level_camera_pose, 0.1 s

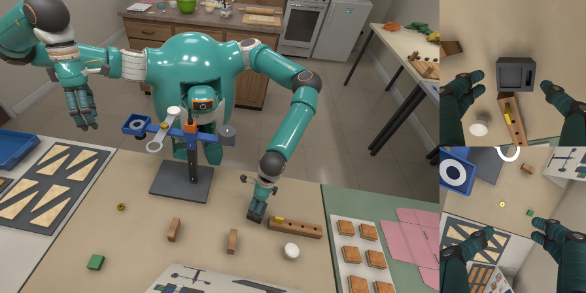R -320 377 443, 6 98 -20, 30 -21 -93, 54, tips 0 -36 146, 12 35 146, -12 35 146. L 169 719 394, 0 100 1, 46 -1 89, 82, tips 0 50 146, 12 -49 147, -12 -49 146. Base. Camera 805, 3 73 68, 100 -4 0
R420594361506598480530479407054t500500500i500500500m500500500 L542680348500600501546499589082t500500500i500500500m500500500 B500500500

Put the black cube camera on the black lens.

R420594361506598480530479407055i500501500 L543684349500600501543499590082
